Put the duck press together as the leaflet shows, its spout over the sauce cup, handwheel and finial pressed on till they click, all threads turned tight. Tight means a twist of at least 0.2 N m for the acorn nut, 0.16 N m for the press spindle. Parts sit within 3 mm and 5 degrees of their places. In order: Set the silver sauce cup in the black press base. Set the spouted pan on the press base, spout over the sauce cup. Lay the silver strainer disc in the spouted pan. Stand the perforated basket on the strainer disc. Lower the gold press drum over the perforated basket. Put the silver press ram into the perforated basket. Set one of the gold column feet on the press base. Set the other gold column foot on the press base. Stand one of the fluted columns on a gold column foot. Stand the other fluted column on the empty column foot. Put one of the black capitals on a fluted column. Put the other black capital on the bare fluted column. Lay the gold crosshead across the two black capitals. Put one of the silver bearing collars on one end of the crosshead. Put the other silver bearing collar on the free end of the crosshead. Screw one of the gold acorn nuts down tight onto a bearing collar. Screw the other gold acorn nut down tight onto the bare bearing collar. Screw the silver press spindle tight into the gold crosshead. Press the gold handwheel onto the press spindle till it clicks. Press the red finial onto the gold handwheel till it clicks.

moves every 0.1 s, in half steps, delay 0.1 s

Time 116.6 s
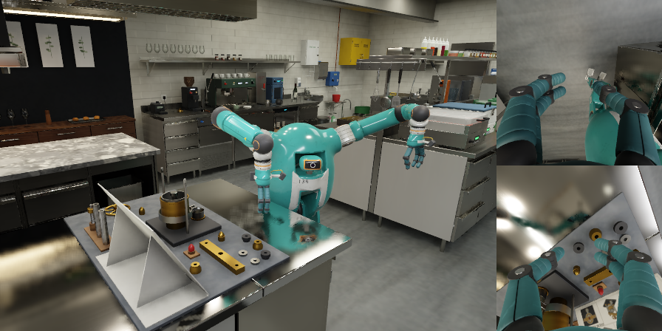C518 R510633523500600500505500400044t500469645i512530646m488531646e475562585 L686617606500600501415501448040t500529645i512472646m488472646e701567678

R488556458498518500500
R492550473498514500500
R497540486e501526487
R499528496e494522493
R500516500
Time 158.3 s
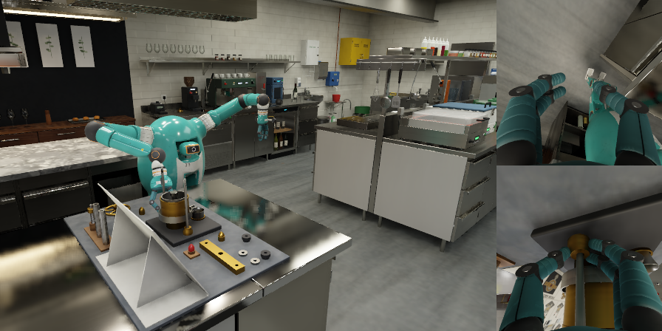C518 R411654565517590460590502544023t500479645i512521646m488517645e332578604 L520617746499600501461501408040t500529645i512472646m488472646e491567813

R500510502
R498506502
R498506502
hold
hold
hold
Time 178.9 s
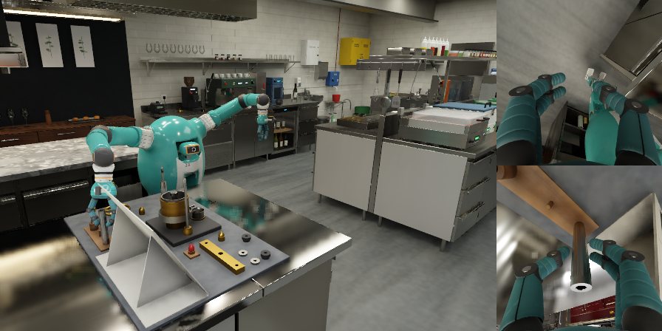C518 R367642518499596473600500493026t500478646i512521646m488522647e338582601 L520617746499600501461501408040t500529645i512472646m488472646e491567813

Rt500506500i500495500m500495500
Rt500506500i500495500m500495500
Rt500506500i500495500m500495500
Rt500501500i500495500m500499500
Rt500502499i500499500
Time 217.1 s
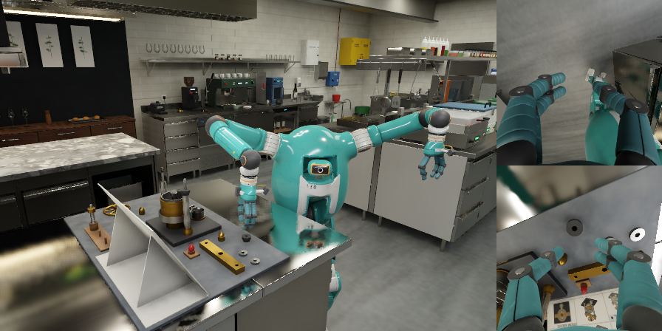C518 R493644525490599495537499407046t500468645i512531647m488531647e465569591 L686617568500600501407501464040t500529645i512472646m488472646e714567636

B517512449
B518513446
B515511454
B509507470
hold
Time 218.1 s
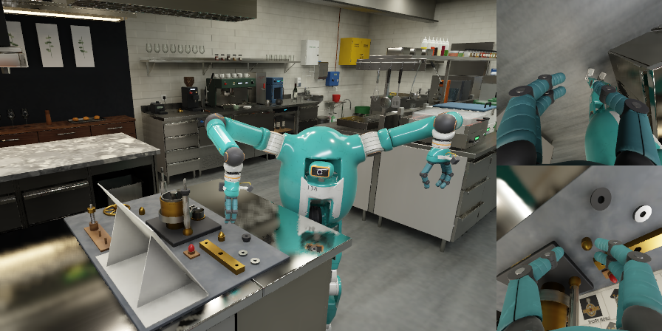C518 R480644534489599497521500402046t500468645i512531647m488531647e463570604 L677617544500600501402501480040t500529645i512472646m488472646e716567606

hold
R510492500500498500500
R523486495500496500500
R541492489500488502500
R552504484500482502500
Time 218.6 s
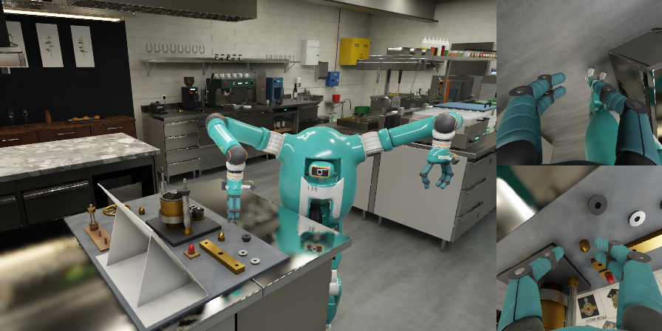C518 R484642533489599497525500403046t500468645i512531647m488531647e465569602 L677617544500600501402501480040t500529645i512472646m488472646e716567606

R557520481498478502500
R554530478498476502500
R541538483498480502500
R524540488498486502500e515506476
R509534494498492500500
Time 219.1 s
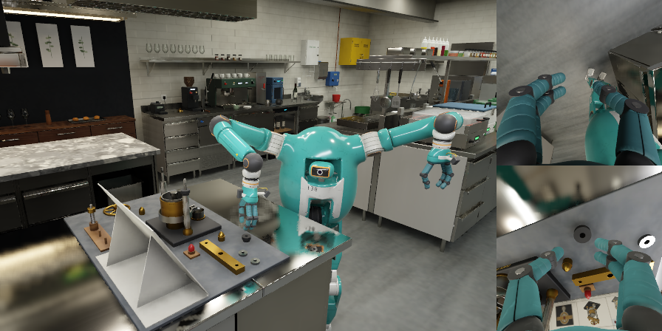C518 R496651528487599494542500409046t500468645i512531647m488531647e470570593 L677617544500600501402501480040t500529645i512472646m488472646e716567606

R503522497
R500514502
hold
hold
hold
R500508498
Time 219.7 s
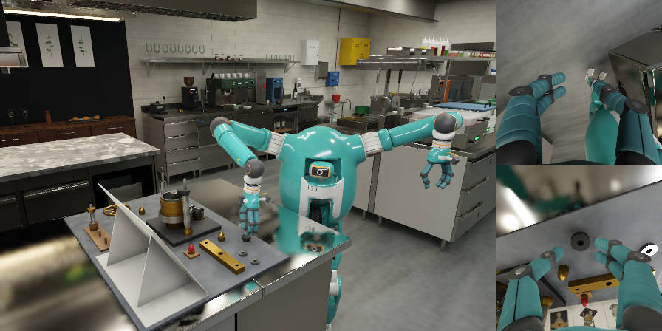C518 R497654528487599493544499410046t500468645i512531647m488531647e470571593 L677617544500600501402501480040t500529645i512472646m488472646e716567606

R500518498500500502500
R500524498
R502524498
R502520500
R500516500
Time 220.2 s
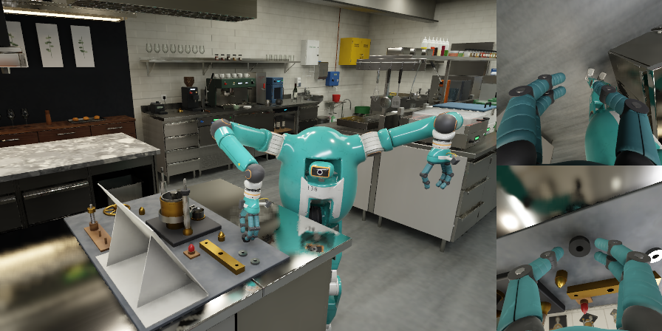C518 R497659527486599493544500410046t500468645i512531647m488531647e471574590 L677617544500600501402501480040t500529645i512472646m488472646e716567606

R500508500
hold
hold
Rt500505500i500495500m500494499
hold
Rt500505500i500495500m500494500
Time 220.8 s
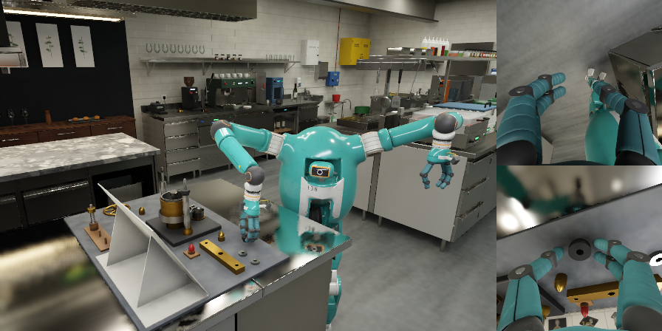C518 R497660527486599493544500410039t500471645i512528647m488527646e471574590 L677617544500600501402501480040t500529645i512472646m488472646e716567606

Rt500505500i500495500m500495500
Rt500505500i500495500m500495500
Rt500505500i500495500m500495500
Rt500505500i500495500m500495500
Rt500499500i500495500m500501500
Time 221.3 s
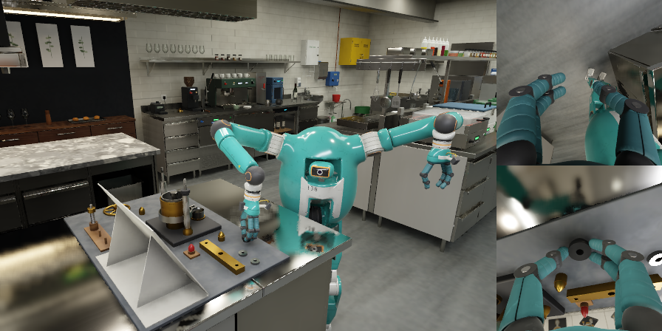C518 R497660527487599493544500410028t500477646i512521647m488522647e471574590 L677617544500600501402501480040t500529645i512472646m488472646e716567606

Rt500499500i500495500m500501500
Rt500508497i500495498m500494498
Rt500515495i500492497m500489497
Rt500511497i500495498m500492498
Rt500511497i500493498m500491498
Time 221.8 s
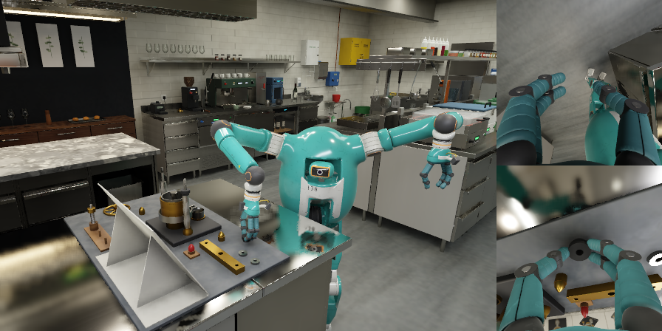C518 R497660527487599493544500410025t500478645i512519646m488521647e471574590 L677617544500600501402501480040t500529645i512472646m488472646e716567606

Rt500513496i500492497m500489497
Ri500491497
hold
hold
R500486500
R498470500
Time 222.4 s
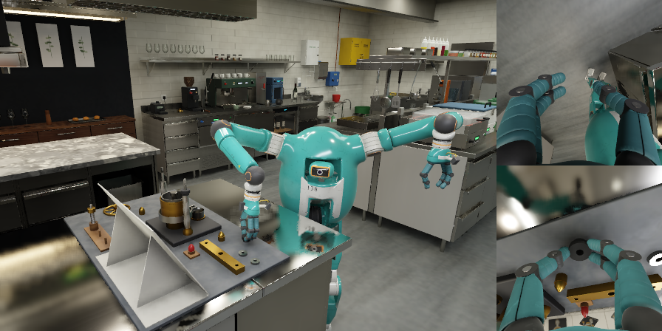C518 R497659527486599493544500410025t500478645i512519646m488521647e470574591 L677617544500600501402501480040t500529645i512472646m488472646e716567606

R494450501500504500500
R487434505500512500500t500514495i500490497m500488496
R470420513500520500500t500516494i500489496m500486495e489470533
R451418521500524500500t500518493i500487495m500485495e485470542
R438420526502526500500t500519492m500484494e482474547
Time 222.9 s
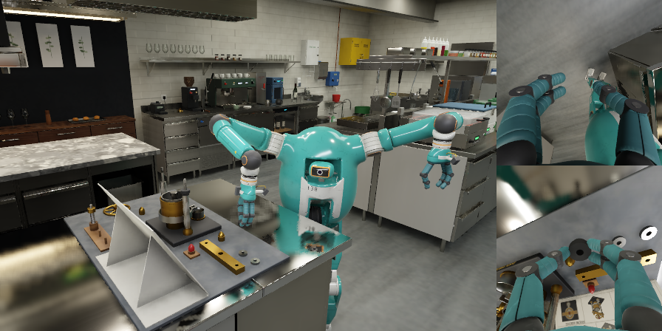C518 R490641530486599495532499405024t500478645i512519646m488521647e468567598 L677617544500600501402501480040t500529645i512472646m488472646e716567606

R430422528500528500500t500519493m500484495
R427430531500528502500
R427430531500526500500
R425432531502526500500
R423436532502526502500
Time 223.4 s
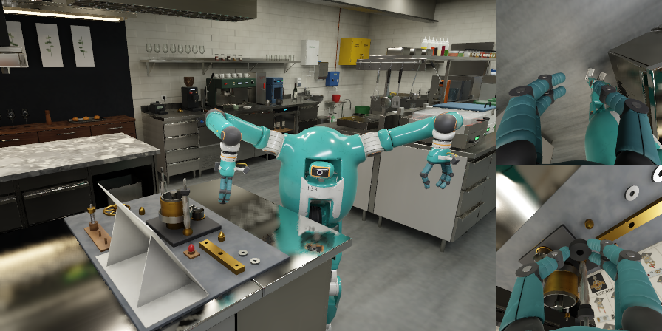C518 R471622538486599499507499400024t500479645i512519646m488521647e462565611 L677617544500600501402501480040t500529645i512472646m488472646e716567606

R423438532500528502500
R422440534500528502500
R418442537500528500500
R418446537500528500500e496496519
R418448537500528502500e499494515
